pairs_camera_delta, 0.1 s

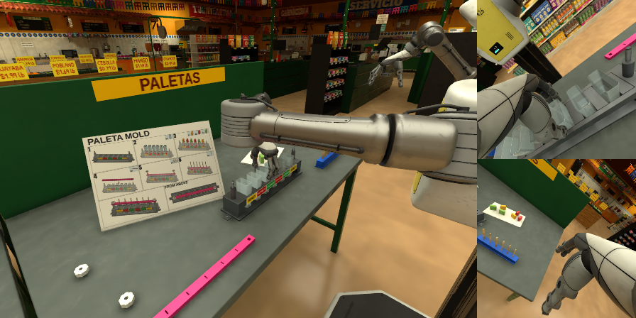R 686 -352 1097, 1 90 44, -75 -28 60, 104, tips 9 -10 133, 26 112 135, 7 113 135, -11 42 75. L 94 49 883, 2 89 45, -74 -29 61, 49, tips 13 -16 134, 26 -81 135, 7 -81 135, -11 -47 60. Base. Camera 1328, -1 -90 -44

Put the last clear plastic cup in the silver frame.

R: position x=-1 y=+1 z=+1 rotation rx=-0.3 ry=+0.0 rz=+0.1 thumb thumb_x=+0 thumb_y=+0 thumb_z=+0 index index_x=+0 index_y=+0 index_z=+0 ring ring_x=+0 ring_y=+1 ring_z=-4 | L: position x=+0 y=+0 z=+0 grip=-15 thumb thumb_x=-2 thumb_y=-13 thumb_z=-2 index index_x=+0 index_y=+5 index_z=-1 middle middle_x=+0 middle_y=+7 middle_z=-2 ring ring_x=+0 ring_y=+1 ring_z=+0 | base forward=+0 left=+0 turn_left=+0.0
